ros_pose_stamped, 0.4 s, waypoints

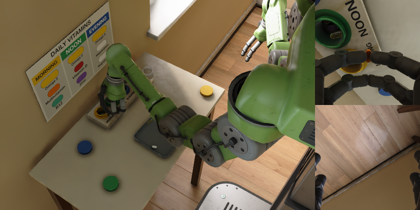R 269 -550 -8, 0 0 -100, 57 82 0, 126, tips 18 -74 147, 18 74 147, -18 74 147, -18 -74 147. L 596 92 54, 9 22 -97, -92 39 1, 3, tips 18 10 130, 18 -9 131, -18 -4 130, -18 7 130. Base. Camera 17 667 1144, 33 -50 -80, -84 -54 0
right_pose: {position: {x: 0.2694, y: -0.5498, z: -0.0077}, orientation: {x: -0.301, y: -0.954, z: -0.001, w: 0.002}}
right_gripper: {position: 0.1261}
right_thumb: {thumb_x: 0.0184, thumb_y: -0.0739, thumb_z: 0.1467}
right_index: {index_x: 0.0184, index_y: 0.0737, index_z: 0.1467}
right_middle: {middle_x: -0.0184, middle_y: 0.0737, middle_z: 0.1467}
right_ring: {ring_x: -0.0184, ring_y: -0.0737, ring_z: 0.1467}
left_pose: {position: {x: 0.5960, y: 0.0922, z: 0.0540}, orientation: {x: -0.546, y: 0.829, z: 0.069, w: 0.098}}
left_gripper: {position: 0.0030}
left_thumb: {thumb_x: 0.0184, thumb_y: 0.0102, thumb_z: 0.1304}
left_index: {index_x: 0.0184, index_y: -0.0089, index_z: 0.1308}
left_middle: {middle_x: -0.0184, middle_y: -0.0043, middle_z: 0.1304}
left_ring: {ring_x: -0.0184, ring_y: 0.0072, ring_z: 0.1302}
base: {forward: 0.0000, left: 0.0000, turn_left: 0.000}

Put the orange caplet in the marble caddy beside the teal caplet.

right_pose: {position: {x: 0.2692, y: -0.5499, z: -0.0077}, orientation: {x: -0.301, y: -0.954, z: -0.001, w: 0.002}}
right_ring: {ring_x: -0.0184, ring_y: -0.0736, ring_z: 0.1467}
left_pose: {position: {x: 0.6371, y: 0.1175, z: 0.0388}, orientation: {x: -0.545, y: 0.829, z: 0.066, w: 0.102}}
left_gripper: {position: 0.0000}
left_thumb: {thumb_x: 0.0184, thumb_y: 0.0051, thumb_z: 0.1274}
left_index: {index_x: 0.0184, index_y: -0.0009, index_z: 0.1257}
left_middle: {middle_x: -0.0184, middle_y: 0.0031, middle_z: 0.1258}
left_ring: {ring_x: -0.0184, ring_y: -0.0003, ring_z: 0.1261}
base: {forward: 0.0001, left: 0.0000, turn_left: 0.000}
